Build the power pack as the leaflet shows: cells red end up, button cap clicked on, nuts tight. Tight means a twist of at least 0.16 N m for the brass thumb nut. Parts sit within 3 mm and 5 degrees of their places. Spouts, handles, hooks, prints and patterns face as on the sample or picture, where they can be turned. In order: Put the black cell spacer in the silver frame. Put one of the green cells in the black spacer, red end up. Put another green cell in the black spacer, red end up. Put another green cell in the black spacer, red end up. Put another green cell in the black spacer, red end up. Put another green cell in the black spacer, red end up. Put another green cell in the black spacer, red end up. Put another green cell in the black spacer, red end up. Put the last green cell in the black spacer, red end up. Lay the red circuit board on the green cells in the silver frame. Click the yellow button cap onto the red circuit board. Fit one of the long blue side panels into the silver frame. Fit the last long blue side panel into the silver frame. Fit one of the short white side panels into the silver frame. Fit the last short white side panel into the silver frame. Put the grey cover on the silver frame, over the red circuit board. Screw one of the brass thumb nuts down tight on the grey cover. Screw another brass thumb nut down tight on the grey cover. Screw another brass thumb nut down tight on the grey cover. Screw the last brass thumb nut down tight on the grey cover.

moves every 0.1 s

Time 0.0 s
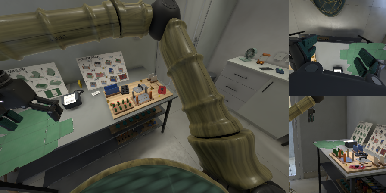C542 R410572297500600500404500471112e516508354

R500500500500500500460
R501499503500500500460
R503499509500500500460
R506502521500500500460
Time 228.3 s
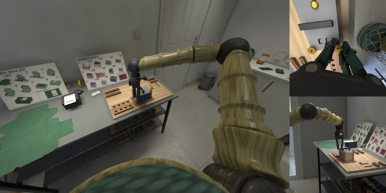C542 R484624391499600500511500401019e598536365

R500500500500500500513
hold
hold
hold
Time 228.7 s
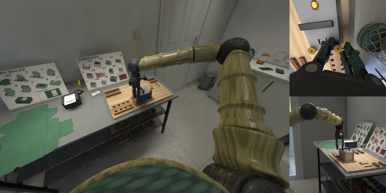C542 R485624391499600500511500401033e598536365

R499499500500495500500
R499499500500476500500e502508502
R500500499500457500500
R500501499500449500500
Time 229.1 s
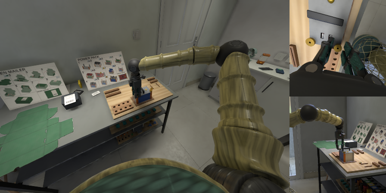C542 R484624391499600499551500414033e599539365

R500500500501447500500e502511502
R500499500501447500500
R500500500500447500500
R500500500500447499500e501508502
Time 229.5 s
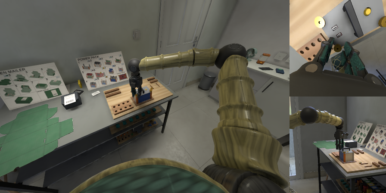C542 R484624391499600500597501476033e600542366

R499500500501448499500
R499500499500447500500
R500500499500447500500e502511502
R500500500500447500500
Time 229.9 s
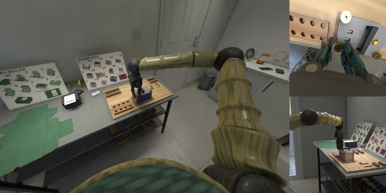C542 R484624391499600500585501552033e601546367

R500500500500447500500
R499500500501447500500
R499499499501447500500e502508501
R500500499500447499500
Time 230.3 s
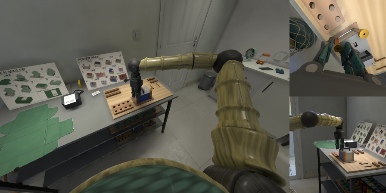C542 R484623391499600500523500597033e601549367

R500500500500448499500
R499500500500448500500e502507501
R500500500500447500500
R501500500500447500500e501508501
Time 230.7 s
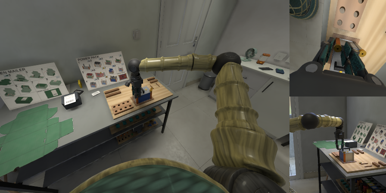C542 R484624391499600500447500585033e602552368

R500499500501448500500
R499500499501448500500
R499500499500447499500e501506501
R500500500500447499500
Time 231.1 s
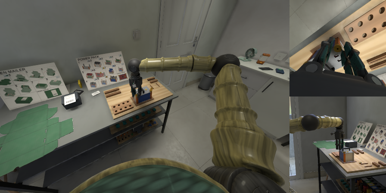C542 R484623391499600500403499523033e602554368

R500500501500447500500
R500500500500447500500e501507501
R499500499501447500500
R499500500501447500500
